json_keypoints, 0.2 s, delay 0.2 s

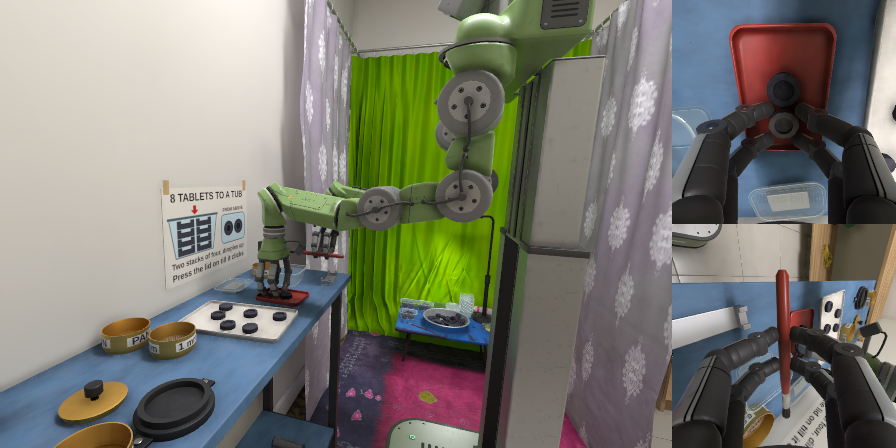R 460 -28 101, 0 71 -71, -1 71 71, 6, tips 18 -11 146, 18 12 146, -18 12 146, -18 -11 146. L 546 122 22, 0 0 -100, 9 100 0, 21, tips 18 18 147, 18 -19 147, -18 -18 147, -18 18 147. Base. Camera 155 894 338, 27 -95 -15, -96 -27 3
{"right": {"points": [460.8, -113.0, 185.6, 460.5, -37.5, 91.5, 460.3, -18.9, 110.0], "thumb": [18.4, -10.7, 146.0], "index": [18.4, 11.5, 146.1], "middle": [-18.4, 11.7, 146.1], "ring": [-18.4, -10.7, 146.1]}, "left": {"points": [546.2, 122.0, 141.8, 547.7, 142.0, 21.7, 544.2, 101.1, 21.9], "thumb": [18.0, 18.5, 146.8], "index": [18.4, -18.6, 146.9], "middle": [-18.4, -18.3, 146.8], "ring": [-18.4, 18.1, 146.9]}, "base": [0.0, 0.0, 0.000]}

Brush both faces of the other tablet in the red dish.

{"right": {"points": [460.7, -113.2, 185.6, 460.3, -35.4, 93.6, 460.2, -21.3, 107.8], "thumb": [18.4, 4.7, 138.4], "index": [18.4, -12.4, 133.2], "middle": [-18.4, -11.7, 134.3], "ring": [-18.4, 10.6, 135.8]}, "left": {"points": [546.6, 121.6, 138.2, 547.7, 134.6, 18.2, 545.4, 107.6, 18.3], "thumb": [18.0, 10.6, 144.8], "index": [18.4, -8.1, 144.1], "middle": [-18.4, -8.5, 143.9], "ring": [-18.4, 7.8, 143.9]}, "base": [0.0, -0.1, 0.000]}
